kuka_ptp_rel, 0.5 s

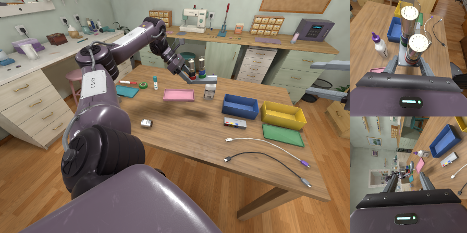R joints 91 28 -67 84 -44 19 160, 590 112 363, 20 92 -33, 13 -36 -93, 60. L joints 125 77 -119 59 -79 50 -151, 521 517 204, 45 -61 -65, -78 -63 5, 57. Torso joints 611. Camera 103 69 544, 41 57 -71, 81 -59 0

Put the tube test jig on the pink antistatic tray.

R: PTP_REL {A1 0.01, A2 0.06, A3 0.03, A4 0.01, A5 -0.02, A6 0.05, A7 -0.01}
L: PTP_REL {A1 -11.59, A2 -8.56, A3 -11.55, A4 -23.80, A5 9.71, A6 12.89, A7 -3.54}
L: GRIP(47.6)
